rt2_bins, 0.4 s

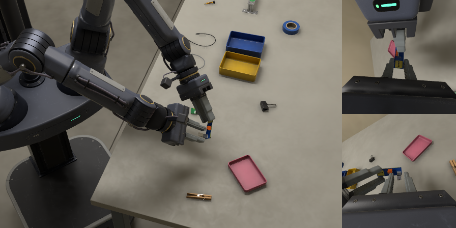R 522 319 112, 27 71 -65, 68 -62 -39, 26. L 492 365 127, 77 0 -64, -62 -21 -75, 24. Camera 1252 -209 1275, -55 33 -77, 53 85 -2

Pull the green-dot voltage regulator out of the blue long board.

0 128 128 128 128 128 128 255 128 128 128 128 128 128 253
